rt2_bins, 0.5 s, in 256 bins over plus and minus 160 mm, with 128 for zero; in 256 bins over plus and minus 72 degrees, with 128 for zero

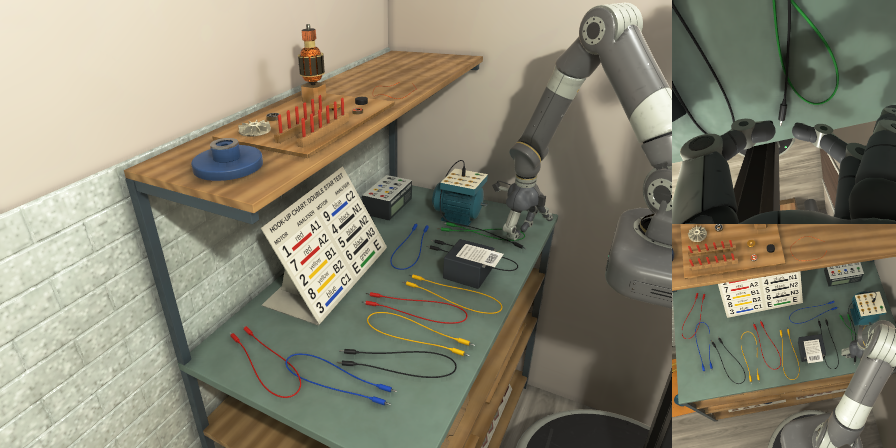R 422 -265 52, -1 -5 -100, -29 -96 5, 20, tips 0 -23 157, 30 124 158, 0 21 160, -30 122 159. Base. Camera 160 1200 910, 47 -73 -49, -86 -51 -6

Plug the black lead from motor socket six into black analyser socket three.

0 133 125 98 128 128 122 221 128 128 128 128 128 128 128 128 128 128 128 128 128 128 128
